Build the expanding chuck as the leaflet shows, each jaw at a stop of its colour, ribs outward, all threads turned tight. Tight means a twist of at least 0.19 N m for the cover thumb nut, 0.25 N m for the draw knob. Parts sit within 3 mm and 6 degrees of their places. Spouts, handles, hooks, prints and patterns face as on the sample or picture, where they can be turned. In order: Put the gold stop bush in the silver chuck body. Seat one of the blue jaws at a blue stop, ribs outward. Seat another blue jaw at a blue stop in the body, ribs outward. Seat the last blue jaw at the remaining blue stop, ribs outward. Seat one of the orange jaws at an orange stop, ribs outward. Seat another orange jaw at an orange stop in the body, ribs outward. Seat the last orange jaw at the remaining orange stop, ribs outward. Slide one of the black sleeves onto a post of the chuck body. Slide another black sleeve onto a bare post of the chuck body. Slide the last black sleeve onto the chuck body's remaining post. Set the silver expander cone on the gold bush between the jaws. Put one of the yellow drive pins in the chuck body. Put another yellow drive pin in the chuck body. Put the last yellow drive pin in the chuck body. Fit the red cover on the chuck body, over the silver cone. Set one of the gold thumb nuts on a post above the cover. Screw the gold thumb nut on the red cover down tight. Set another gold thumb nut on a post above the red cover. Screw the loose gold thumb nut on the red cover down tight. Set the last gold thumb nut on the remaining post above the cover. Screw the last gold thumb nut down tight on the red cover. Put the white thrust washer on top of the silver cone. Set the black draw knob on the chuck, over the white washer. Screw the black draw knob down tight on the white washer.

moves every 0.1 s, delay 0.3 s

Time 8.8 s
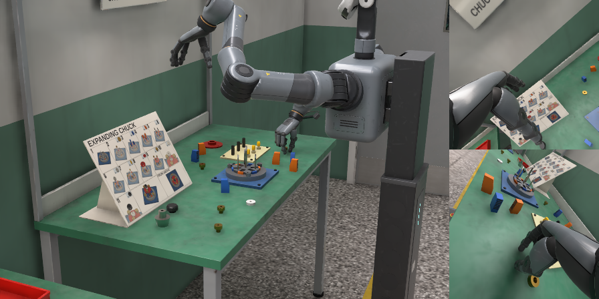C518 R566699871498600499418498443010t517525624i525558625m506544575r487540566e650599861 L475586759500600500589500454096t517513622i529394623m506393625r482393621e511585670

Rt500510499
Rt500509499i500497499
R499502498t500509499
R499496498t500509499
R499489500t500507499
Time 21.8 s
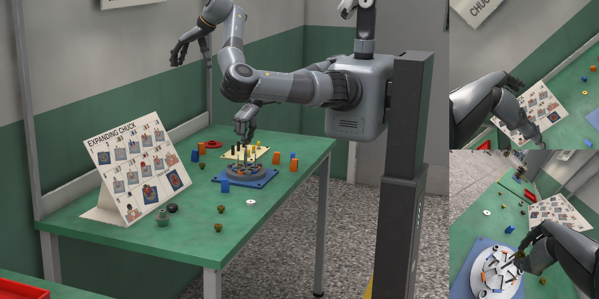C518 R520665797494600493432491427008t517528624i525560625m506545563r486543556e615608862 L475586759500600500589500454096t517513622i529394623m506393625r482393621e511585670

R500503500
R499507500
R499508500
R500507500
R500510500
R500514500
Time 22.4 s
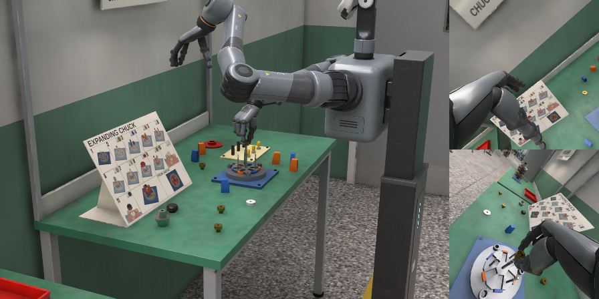C518 R520667797494600493432491427008t517528624i525560625m506545563r486543556e615609862 L475586759500600500589500454096t517513622i529394623m506393625r482393621e511585670

R500518499
R500522499
R500523499
R500523499e497508497
R500523499
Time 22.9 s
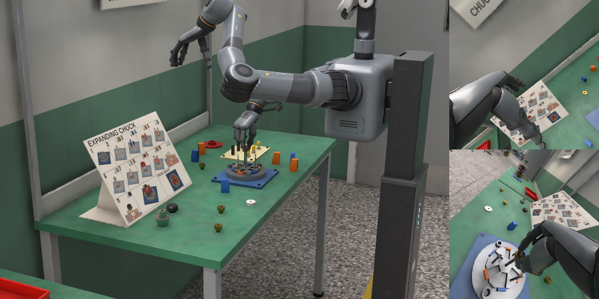C518 R520674797495600493432491427008t517528624i525560625m506545563r486543556e615613861 L475586759500600500589500454096t517513622i529394623m506393625r482393621e511585670

R499521499
R500516499
R500510500
R500505499
hold
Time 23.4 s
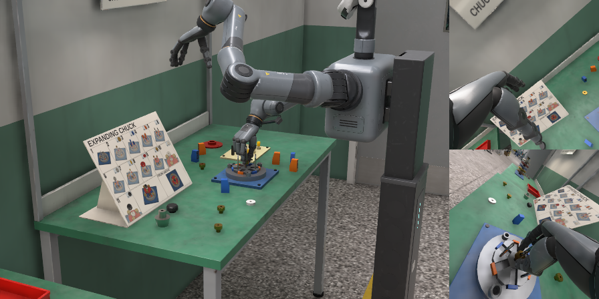C518 R519686797495600493432491427008t517527624i525559625m506545563r486543556e613618859 L475586759500600500589500454096t517513622i529394623m506393625r482393621e511585670

hold
Rt502510498i499491497
Rt501503499i500497499
Rt500499500i500501500
Rt500499500
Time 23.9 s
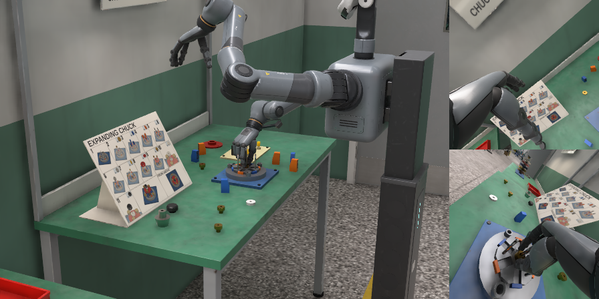C518 R519688797494600493432491427009t517527624i525559625m506545563r486543556e613619859 L475586759500600500589500454096t517513622i529394623m506393625r482393621e511585670

R500500500t500499500i500502500
Rt500498500i500503500
Rt500497500i500503500
Rt501497500
hold
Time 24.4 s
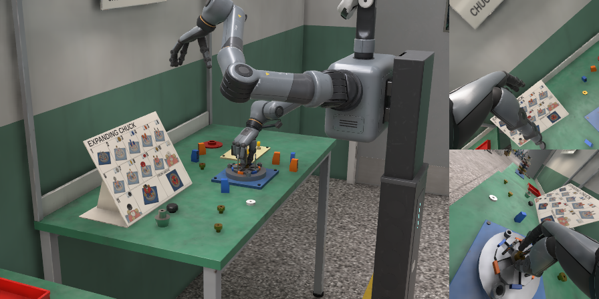C518 R519688797494600493432491427012t516524624i525561625m506545563r486543556e613619859 L475586759500600500589500454096t517513622i529394623m506393625r482393621e511585670

Rt501498500i500501500
Rt501498500
hold
R501498500t501498500
R501488500
R500476500t502498500
R500461500t500502500i500502500m500499505r500498504
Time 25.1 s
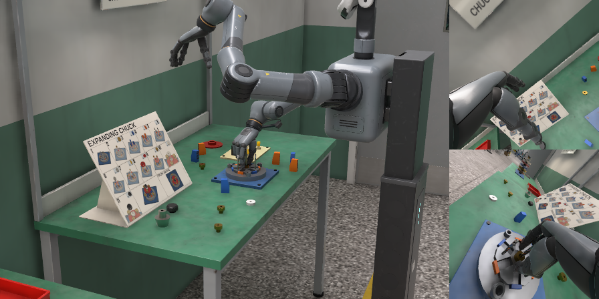C518 R519688797494600493432491427016t516522624i525564625m506545563r486543556e613618859 L475586759500600500589500454096t517513622i529394623m506393625r482393621e511585670

R499452499t499505500m500500506r500499505
R496450493i500502500m500500506r500499505
R493455485500501499500t499499500i500505500m500500506r500499506
R489474479500510493500t500495500i501507500m500500505r500499505
R486494475499520487500m500499504r500499504
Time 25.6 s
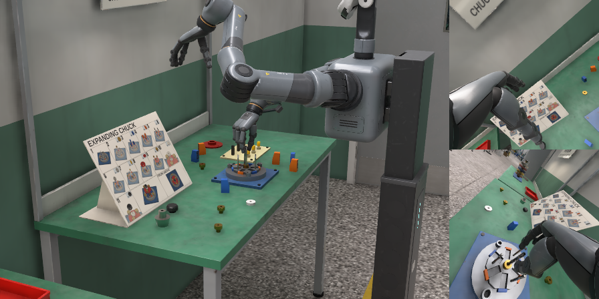C518 R519668796494600493432491427014t517525624i525566625m506545569r487542561e614610861 L475586759500600500589500454096t517513622i529394623m506393625r482393621e511585670

R484507471497526485500e466509486
R482511469496527485500r500500501
R482515467494527486500m500500501r500500501
R482518466492527486500
R484517468491527487500
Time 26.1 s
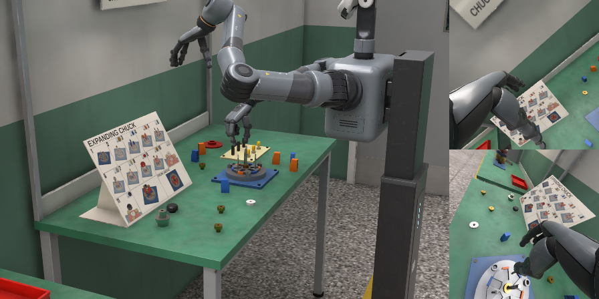C518 R512663782513598488411506455022t517520624i526573625m506544574r487540566e598612855 L475586759500600500589500454096t517513622i529394623m506393625r482393621e511585670

R486516471491526489500
R487518473492521492500
R488520475494515495500
R492521484497508498500
R497520493
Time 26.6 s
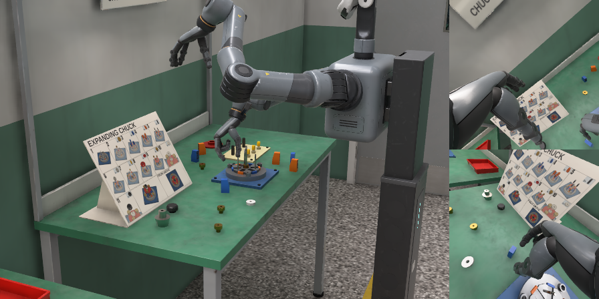C518 R504673764524590464403524497022t517520624i526573625m506544575r487540567e585623843 L475586759500600500589500454096t517513622i529394623m506393625r482393621e511585670

R501513499
hold
hold
hold
hold
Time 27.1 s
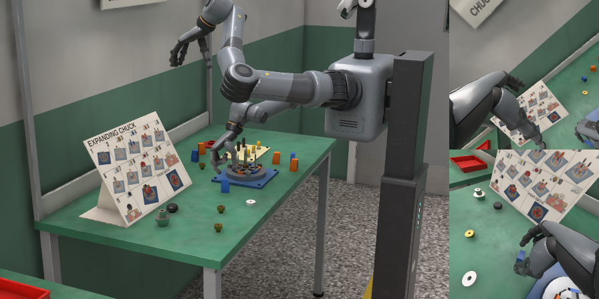C518 R502680760523589460404526503022t517520624i526573625m506544575r487540567e584628838 L475586759500600500589500454096t517513622i529394623m506393625r482393621e511585670

R497508501
R495517502e500504497
R497521501499500500500e500506496
R499521501e501507496
R500517501
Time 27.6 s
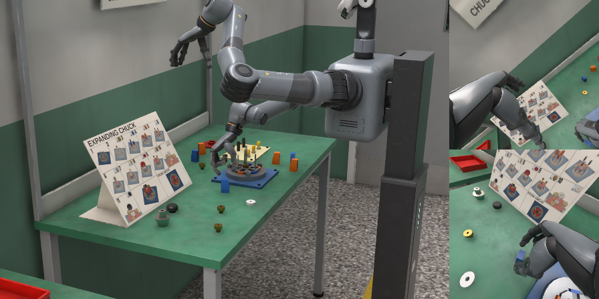C518 R501684760523589460404526503022t517520624i526573625m506544575r487540567e584629837 L475586759500600500589500454096t517513622i529394623m506393625r482393621e511585670

R500511500
hold
hold
R500500500
Rt500505500i499495500
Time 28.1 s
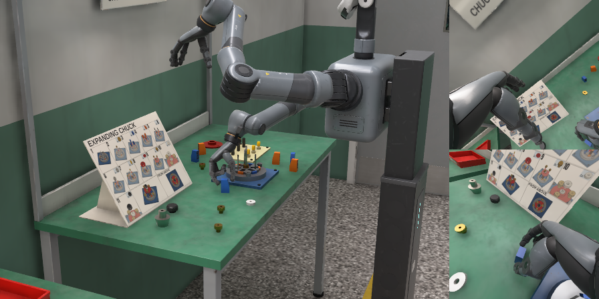C518 R500691760523588459404526503022t517520624i526573625m506544575r487540567e584631836 L475586759500600500589500454096t517513622i529394623m506393625r482393621e511585670

hold
Rt500505500i499495500
Rt500504500i499495500
Rt500504500i500495500
Rt500504500i500495500
Rt500501500i500498500
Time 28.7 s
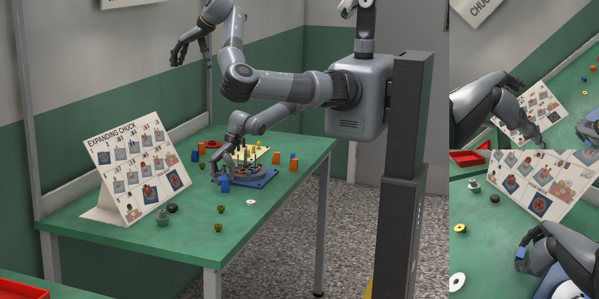C518 R500692760523588459404526503014t517525624i525567625m506544575r487540567e584631836 L475586759500600500589500454096t517513622i529394623m506393625r482393621e511585670

Rt501504499i500495498m500500499r500500499
Rt501509498i499491497m500500497r500500497
Rt501510497i499490496
R500497500t501511497i499490497m500500497r500500497
R500491500i499490497m500500497r500500497
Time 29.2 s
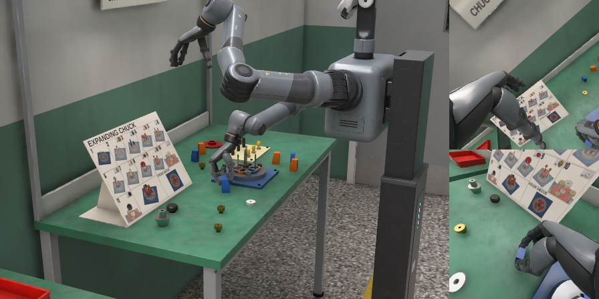C518 R500692760523588459404526503011t517527624i525564625m506544574r487540566e584631836 L475586759500600500589500454096t517513622i529394623m506393625r482393621e511585670

R500485500m500500497r500500497
R500482500t503510498m500500497r500500497
R500484500
Rm500500497r500501497
R500498500
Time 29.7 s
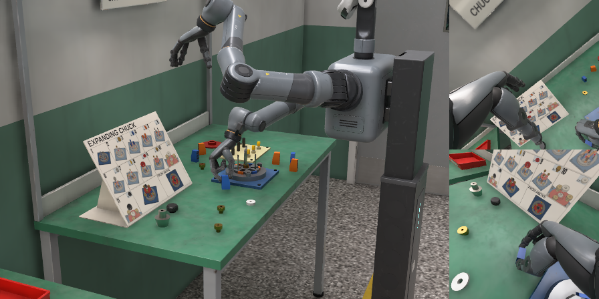C518 R500686760523588459404526503009t515528623i525564625m506544569r487540561e584630837 L475586759500600500589500454096t517513622i529394623m506393625r482393621e511585670

Ri499489497m500500497r500501498
hold
Rm500501498r500501499
hold
R501496503
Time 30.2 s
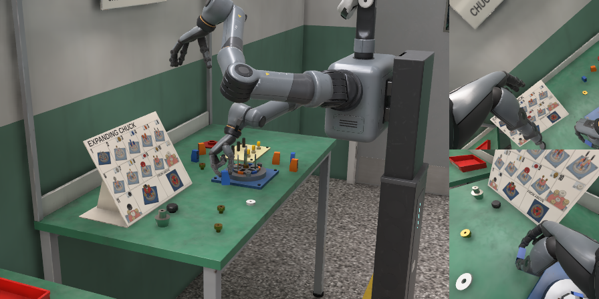C518 R500684760523588459404526503009t516528623i525564625m506544565r487542557e584629837 L475586759500600500589500454096t517513622i529394623m506393625r482393621e511585670

R503488508
R505480518
R508474530
R511471540501499499500e518478526
R513469547e523475528
R513470550e526476526
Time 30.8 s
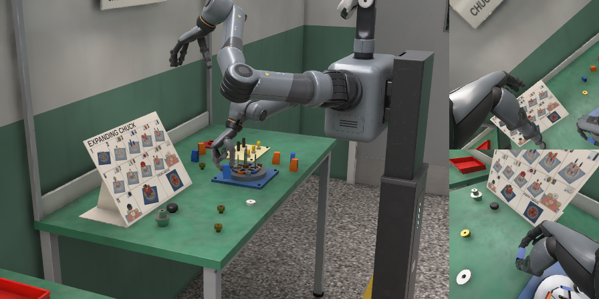C518 R502676768522588459403526503010t516528623i525564625m506545564r486542557e587625843 L475586759500600500589500454096t517513622i529394623m506393625r482393621e511585670

R514475550500498499500
R512490543t504510498m500500499r500501499
R508513530
R504527517
R502530506
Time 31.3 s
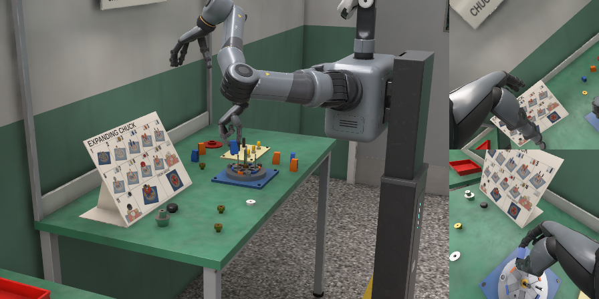C518 R509664793524589460404527501010t516528623i525564625m506545564r486543557e601614856 L475586759500600500589500454096t517513622i529394623m506393625r482393621e511585670

R500526501
R500520499
R500513500
R500506499
R500501500
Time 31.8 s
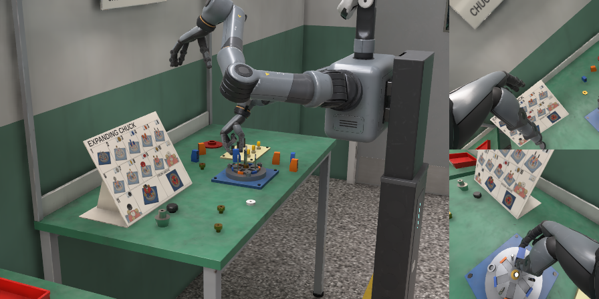C518 R510677797525589461404527501010t517528623i525564625m506545563r486543556e604619856 L475586759500600500589500454096t517513622i529394623m506393625r482393621e511585670

hold
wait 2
R502501500501499501500
R503503501501497502500
R502504501500497502500
R501504500
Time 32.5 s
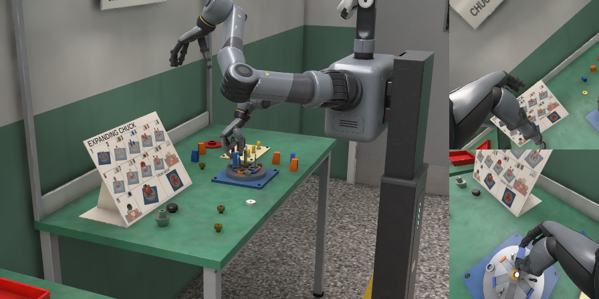C518 R510679797524589461404527501010t517528623i525564625m506545563r486543556e604620855 L475586759500600500589500454096t517513622i529394623m506393625r482393621e511585670

R501503500
hold
hold
hold
hold
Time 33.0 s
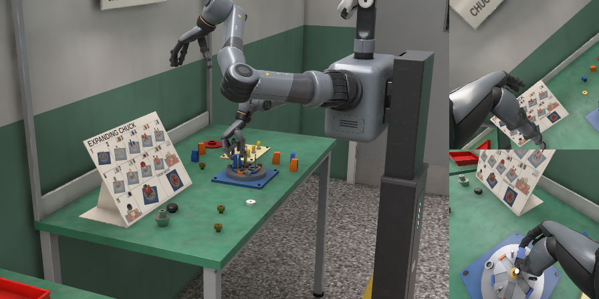C518 R511681798523589462403525498010t517528623i525564625m506545563r486543556e605621856 L475586759500600500589500454096t517513622i529394623m506393625r482393621e511585670

R500501500
R500503500499500500500
R500504500
R500504500
R500505500
R500506500
hold
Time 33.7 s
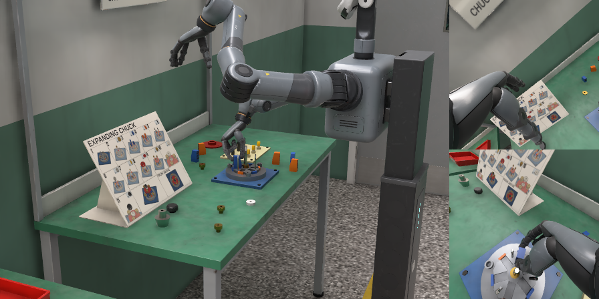C518 R511682798524589461403525498010t517528623i525564625m506545563r486543556e605622855 L475586759500600500589500454096t517513622i529394623m506393625r482393621e511585670

hold
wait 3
Rt501505499i500495499
Rt501500500i500499500
Rt500499500i500501500
Rt500498500i500501500
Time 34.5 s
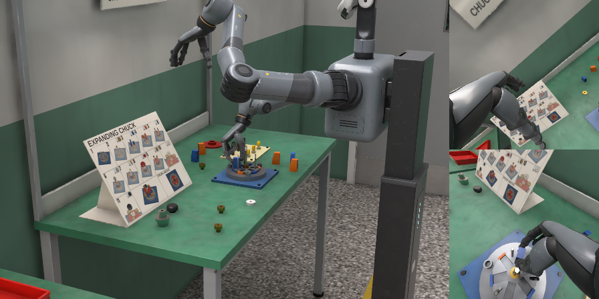C518 R511684798524589461403525498010t517528623i525564625m506545563r486543556e605622855 L475586759500600500589500454096t517513622i529394623m506393625r482393621e511585670

Rt500498500i500502500
Rt500498500i500502500
Rt500498500
hold
Rt500498500
hold
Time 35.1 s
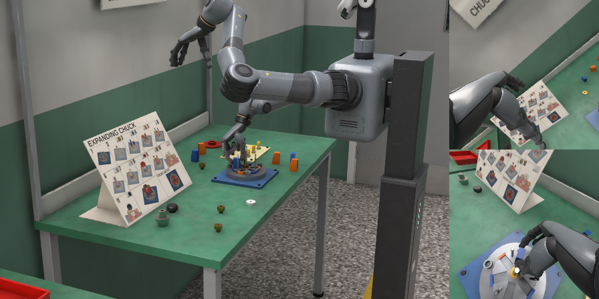C518 R511684798524589461403525498015t517524623i525567625m506545563r486543556e605622855 L475586759500600500589500454096t517513622i529394623m506393625r482393621e511585670

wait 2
R501494499t501498500
R501484499e499491503
R496476505t501497500e497485504
R487473515
R480478523506503503500t500495500i501505499m500499504r500498504
R479489524514510508500t500497500m500500506r500499505
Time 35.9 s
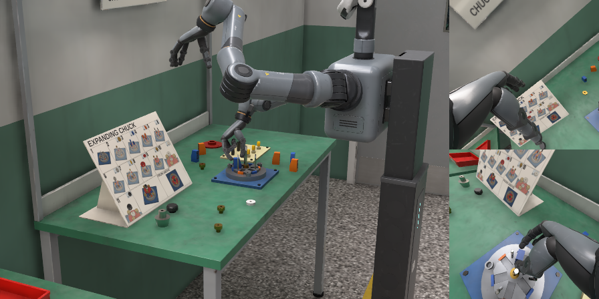C518 R510678798524589461403525498017t517523623i525567625m506545563r486543556e605619856 L475586759500600500589500454096t517513622i529394623m506393625r482393621e511585670

R479497524521515511500i500505500m500501507r500499505
R477499525524516512500m500500506r500499506
R473499528525516511500m500500505
R469501532526517510500m500499504r500499504
R467503533526517508500
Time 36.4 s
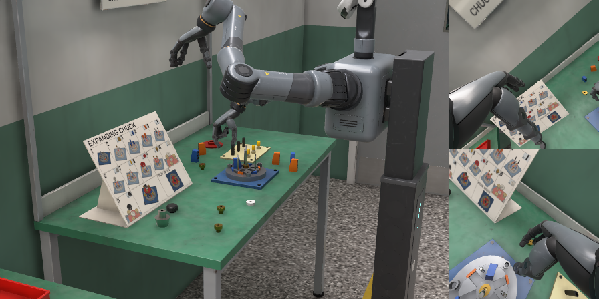C518 R498672812506599484403509521023t517519623i526573625m506545571r487541562e601617855 L475586759500600500589500454096t517513622i529394623m506393625r482393621e511585670

R468504531527516506500
R471503528527516505500r500500501e464503473
R474503525527516504500
R475504524523514502500
R474506526516509501500
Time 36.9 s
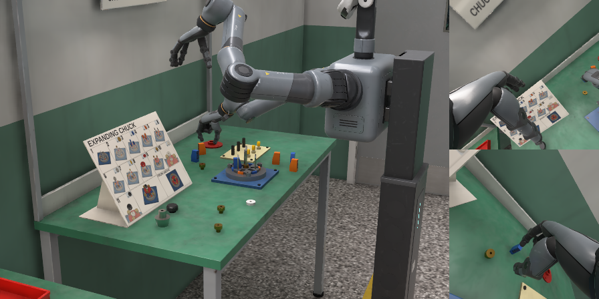C518 R481674831495595531414481547023t517519623i526573625m506544574r487540566e586620845 L475586759500600500589500454096t517513622i529394623m506393625r482393621e511585670

R480510522508504501500
R490516511503501501500
R498516503
hold
hold
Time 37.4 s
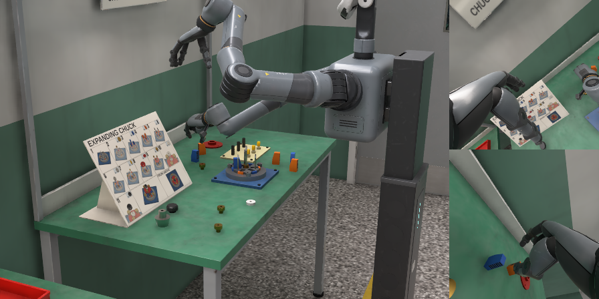C518 R471678842500585553422467553023t517519623i526573625m506544574r487540567e574623831 L474586759500600500589500454096t517513622i529394623m506393625r482393621e511585670

hold
hold
hold
R500509501500501500500
R500517501
R500521501
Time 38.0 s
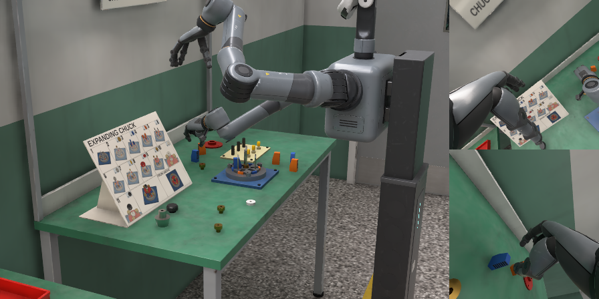C518 R471680843500584554422466552023t517519623i526573625m506544574r487540567e575624830 L475586759500600500589500454096t517513622i529394623m506393625r482393621e511585670

R500520501e497506491
R500516500e496505492
R500510500e497503495
Re499503498
R500501500
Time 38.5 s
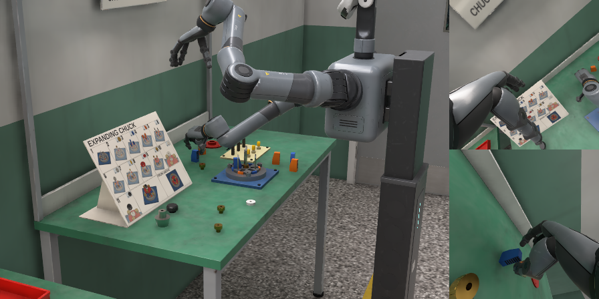C518 R471690843501584554422467553023t517519623i526573625m506544574r487540567e573627825 L475586759500600500589500454096t517513622i529394623m506393625r482393621e511585670

hold
hold
Rt500502500i500497500
Rt500504500i500495500
Ri499495500
Rt499504500i499495500
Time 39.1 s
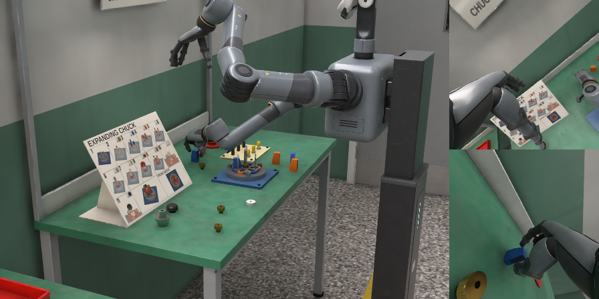C518 R471691843500584554422467553022t517519623i526573625m506544574r487540567e573628825 L475586759500600500589500454096t517513622i529394623m506393625r482393621e511585670

Rt499503500i499495500
Rt500503500i500494500
Rt500504500i499494500
Rt500501500i500499499
Rt501503499i500496498r500500499
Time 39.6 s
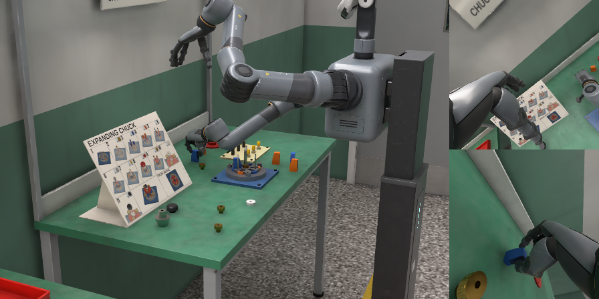C518 R471691843500584554422467553013t517524623i525565625m506544574r487540567e573628825 L475586759500600500589500454096t517513622i529394623m506393625r482393621e511585670

Rt501507498i499492497m500500498r500500497
R500499500t501510498i499489497m500500497
R500494500i499490497m500500497r500500497
R500487500m500500497r500500497
R500482500t502510498m500500497r500500497
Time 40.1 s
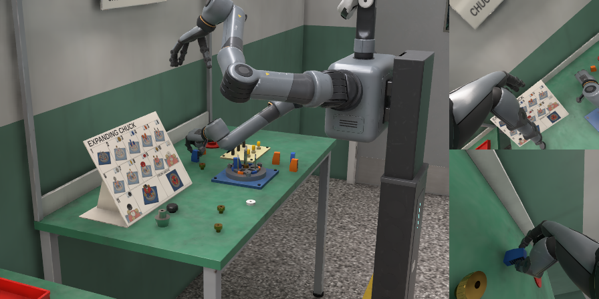C518 R471691843500584554422467553011t516525623i525562624m506544573r487541564e573628825 L475586759500600500589500454096t517513622i529394623m506393625r482393621e511585670

R500482500m500500497r500500497
R501488500
Rt503510498i499492498m500500497r500501497
R500500500
hold
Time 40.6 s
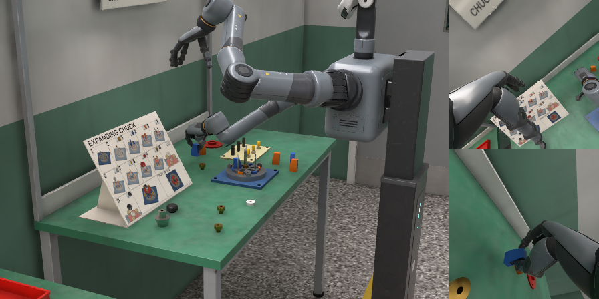C518 R471684843500584554422466553011t515525623i525562624m506544568r487541560e574625828 L475586759500600500589500454096t517513622i529394623m506393625r482393621e511585670

Ri499491497m500500497r500501498
hold
R501498499
R506492495
R512485489500501500500
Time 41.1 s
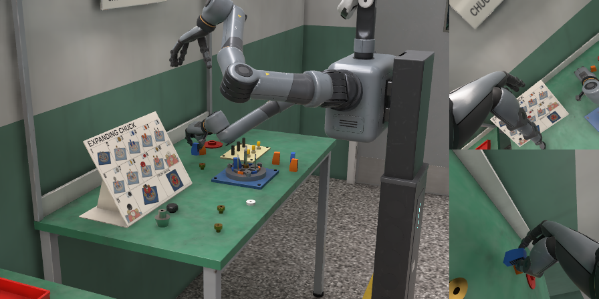C518 R471684843500584554422467553011t516525623i525562625m506544564r487542557e574625828 L475586759500600500589500454096t517513622i529394623m506393625r482393621e511585670

R522479479500504500500e506493513
R531476469500507500500e505494511
R538474462500509499500e505498508
R542474458499511499500e503502503
R544474457499511499500e501504498
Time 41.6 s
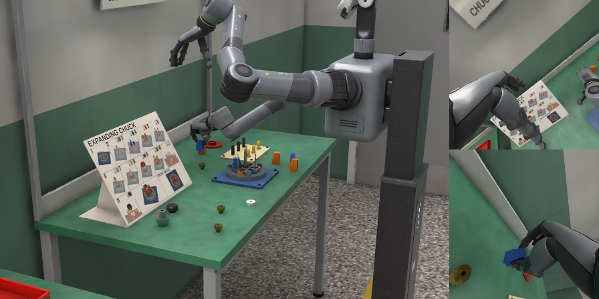C518 R479675834502584553425466557011t516525623i525562625m506544564r486542556e577623834 L475586759500600500589500454096t517513622i529394623m506393625r482393621e511585670

R541474458500510499500e496498496
R530480466500507499500e483461500
R521488479500505499500e480444502
R517491488500505499500e484449498
R515492488500504499500e487458494
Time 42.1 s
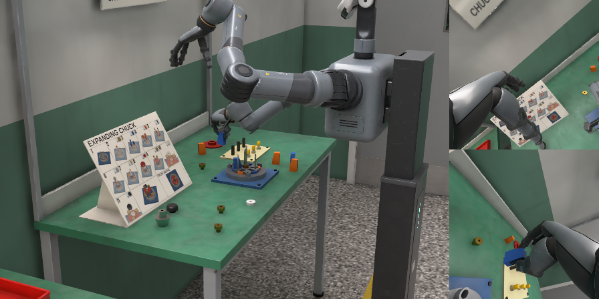C518 R501662813511585551435467568011t516525623i525562625m506544564r486542556e575617835 L475586759500600500589500454096t517513622i529394623m506393625r482393621e511585670

R514490487500504499500e489461491
R517490484499505499500e489463487 Le500498500
R527487473499508499500e486451476
R537487463499510500500e485446465
R538496462500509500500e487457461
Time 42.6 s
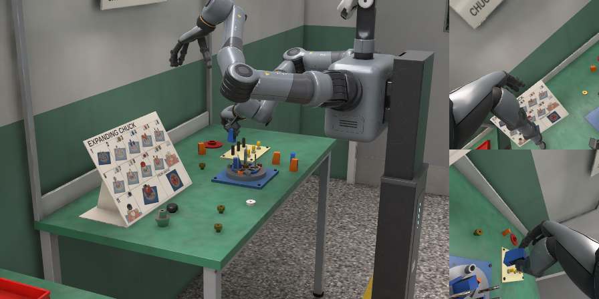C518 R509658805515585550440468573011t516525623i525562625m506544564r486542556e568594832 L475586759500600500589500454096t517513622i529394623m506393625r482393621e511585670

R532511468500506499500e488475461
R519529481e489487463
R507541493e489496462
R501541500e491504469
R500533500e493512481
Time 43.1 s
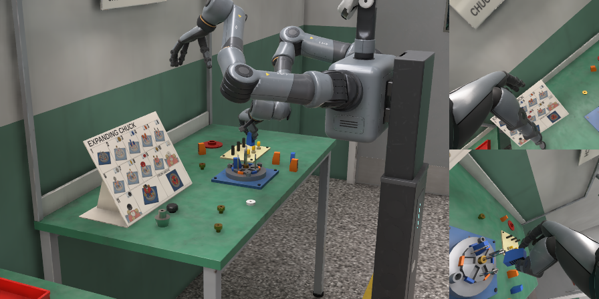C518 R526661789521585548449468580011t516525623i525562625m506544564r486542556e561575812 L475586759500600500589500454096t517513622i529394623m506393625r482393621e511585670

R500525500
R501519500
R501511500
hold
hold
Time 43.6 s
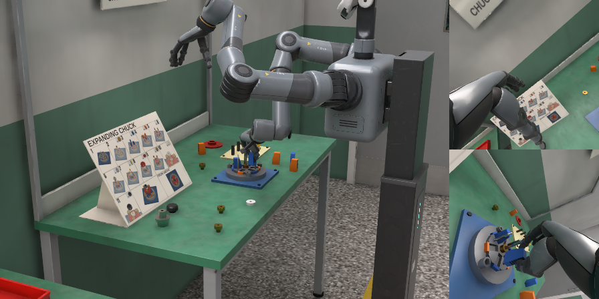C518 R527678789522585547449468580011t516525623i525562625m506544564r486542556e558581803 L475586759500600500589500454096t517513622i529394623m506393625r482393621e511585670

hold
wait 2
R498503502
R496506503
hold
R500501501
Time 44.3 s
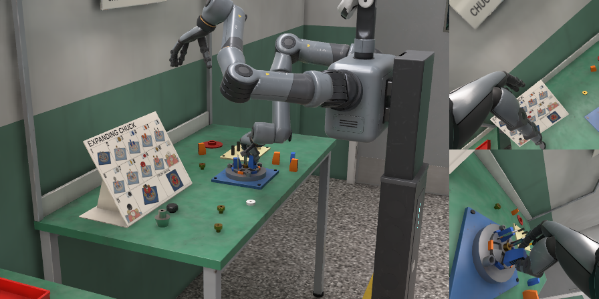C518 R527679789522586547449469580011t516525623i525562625m506544564r486542556e558582803 L475586759500600500589500454096t517513622i529394623m506393625r482393621e511585670

hold
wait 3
R500502501
R500504501
R501505501
R501505500
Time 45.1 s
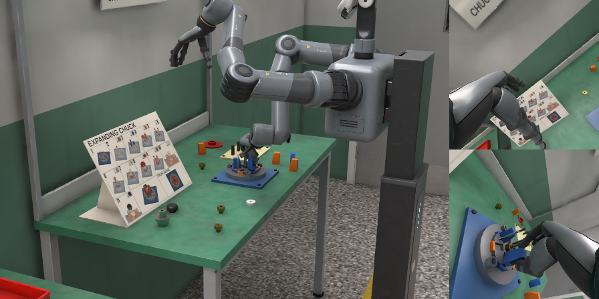C518 R526681789522586547449469580011t516525623i525562625m506544564r486542556e558583803 L475586759500600500589500454096t517513622i529394623m506393625r482393621e511585670

R500505500
R500505500
hold
R500501500
hold
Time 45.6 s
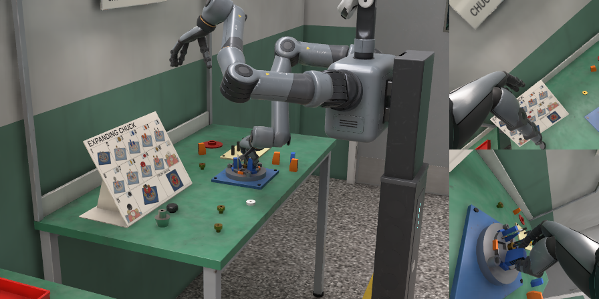C518 R526683790522585547449469580011t516525623i525562625m506544564r486542556e557585803 L475586759500600500589500454096t517513622i529394623m506393625r482393621e511585670

hold
hold
Rt502505499i500496499
Rt499500500i500499500
Rt500499500i500501500
Rt500498500i500502500
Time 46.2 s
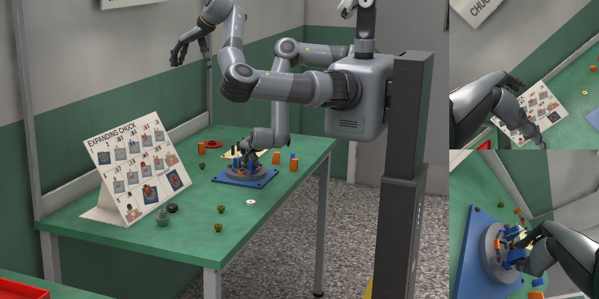C518 R526684790522586547449469580011t516525623i525562625m506544564r486542556e557585803 L475586759500600500589500454096t517513622i529394623m506393625r482393621e511585670

Ri500502500
Rt500498500i500502500
hold
Rt500499500i500502500m500500501r500500501
Rt500501500i500503500m500500502
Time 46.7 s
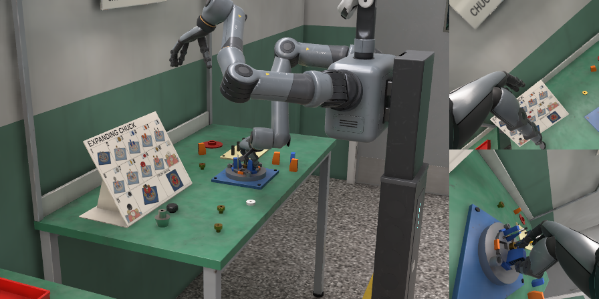C518 R526684790522586547449469580015t516523623i525565625m506544564r486542556e557585803 L475586759500600500589500454096t517513622i529394623m506393625r482393621e511585670

Rr500499501
R500494500i500503500
R500484500i500503500
R495474501t501497500i501508500m500500503r500499503
R487465502500501500500i501508500m500500506r500499505
R472469503499506499500i501510500m500500506r500499506e503486500
R454483506497513497500i501509501m500500505r500500505e497506491
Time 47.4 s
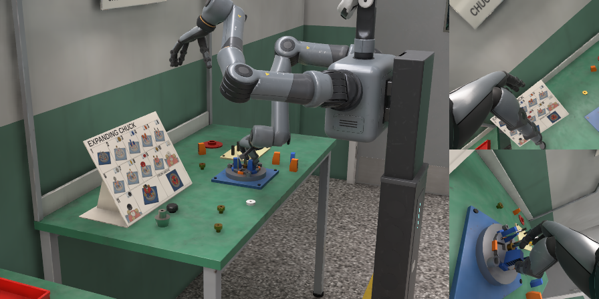C518 R526679789522586547449469580017t516523623i525568625m506544566r487541558e558581804 L475586759500600500589500454096t517513622i529394623m506393625r482393621e511585670

R447495509495519495500i500500501m500500504r500500504e494524487
R456501517493524495500i500497500e495531490
R481504526491525496500e497524503
R517503533491524497500i500498500r500500501e505502528
R545501536492522498500e512477541
